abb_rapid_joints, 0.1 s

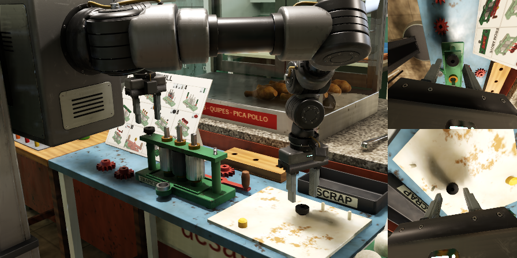R joints 93 51 -122 102 -60 -4 -106, 474 -394 62, 0 0 -100, -91 41 0, 51. L joints 106 11 -110 119 -67 6 90, 419 85 193, 0 0 -100, 96 -28 0, 51. Torso joints 804. Base. Camera -442 -908 557, 69 65 -30, 67 -74 -5
T_ROB_R: MoveAbsJ [92.9,50.8,-122.4,102.0,-59.9,-4.3,-106.5], vmax, fine, tool0;
T_ROB_R: g_MoveTo 50.9;
T_ROB_L: MoveAbsJ [106.2,11.0,-110.3,119.2,-67.4,6.0,90.1], vmax, fine, tool0;
T_ROB_L: g_MoveTo 50.9;
Set_torso [804.2];
Set_base [0.0,0.0,0.0];

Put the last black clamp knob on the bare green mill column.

T_ROB_R: MoveAbsJ [90.4,50.2,-122.6,100.1,-57.9,-5.2,-107.6], vmax, fine, tool0;
T_ROB_L: MoveAbsJ [106.2,11.0,-110.4,119.1,-67.4,6.1,90.0], vmax, fine, tool0;
Set_base [0.2,0.0,0.0];
